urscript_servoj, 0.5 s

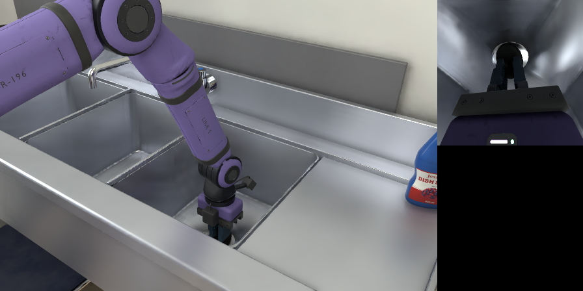R joints 9 69 -2 87 4 24 -14, 875 -194 725, 0 -1 -100, 0 -100 1, 15. Camera 249 -634 1433, 70 49 -52, 58 -81 0
servoj([0.1643, 1.2082, -0.0357, 1.5203, 0.0698, 0.4130, -0.2426])
rq_move(214)

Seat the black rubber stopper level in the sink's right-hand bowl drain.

servoj([0.1658, 1.2145, -0.0343, 1.5175, 0.0698, 0.4062, -0.2435])
rq_move(119)
